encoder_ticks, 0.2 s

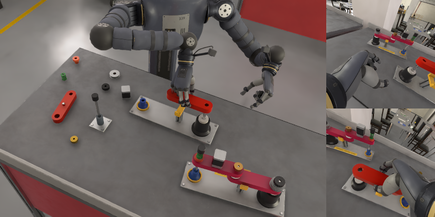R joints 110 22 -97 113 68 -93 131, 518 -23 167, 17 24 -96, 82 -57 0, 41, tips 16 19 124, 24 75 125, 7 75 125, -10 43 56, -22 42 51. L joints 22 40 4 119 65 -77 54, 530 227 142, 14 -75 -65, -98 -17 0, 40, tips 15 -9 124, 15 -84 126, 6 -43 74, -10 -40 66, -21 -39 59. Torso joints 593. Base. Camera 1294 -314 1077, -63 15 -77, 18 98 5
3304,2295,940,3331,2825,990,3538,41,16,19,124,24,75,125,7,75,125,-10,43,56,-22,42,51,2296,2502,2089,3407,2784,1176,2658,40,15,-9,124,15,-84,126,6,-43,74,-10,-40,66,-21,-39,59,593,0,0,2048

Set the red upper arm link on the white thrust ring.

3299,2292,937,3333,2820,990,3543,26,21,60,108,22,52,119,6,54,118,-10,42,56,-21,41,52,2296,2502,2090,3408,2784,1176,2658,40,15,-9,124,15,-84,126,6,-44,73,-10,-40,66,-21,-40,59,593,0,0,2048
